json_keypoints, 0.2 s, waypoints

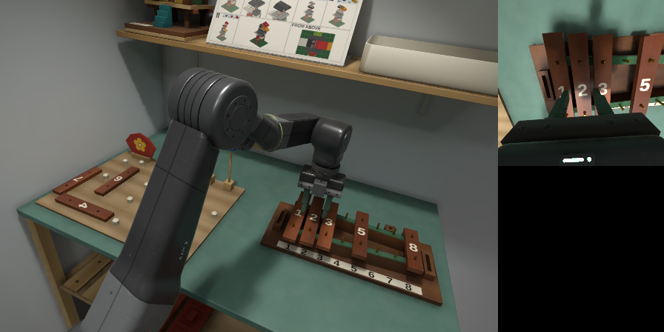R 601 -204 96, 0 0 -100, 4 -100 0, 46. Base. Camera -81 -255 606, 80 30 -51, 40 -91 9
{"arm": {"points": [601.2, -203.9, 215.6, 599.7, -171.3, 95.5, 602.6, -237.0, 95.7]}, "base": [0.0, 0.0, 0.000]}

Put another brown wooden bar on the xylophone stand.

{"arm": {"points": [590.9, -176.9, 229.3, 591.0, -143.2, 109.5, 590.5, -209.3, 109.1]}, "base": [-0.1, -0.1, 0.000]}
